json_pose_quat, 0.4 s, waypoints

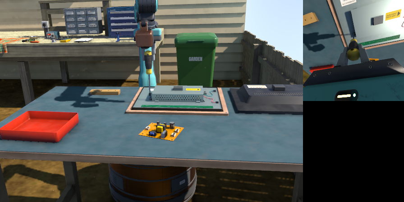R 488 71 1058, 1 0 -100, 2 100 0, 31. Base. Camera 1706 240 1296, -93 -12 -33, -12 99 -4
{"arm": {"position": [0.488, 0.071, 1.058], "rotation": [0.006, 0.011, 1.000, -0.002], "gripper": 0.031}, "base": [0.000, 0.000, 0.000]}

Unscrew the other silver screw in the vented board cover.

{"arm": {"position": [0.489, 0.072, 1.058], "rotation": [0.005, 0.504, 0.864, -0.005], "gripper": 0.000}}
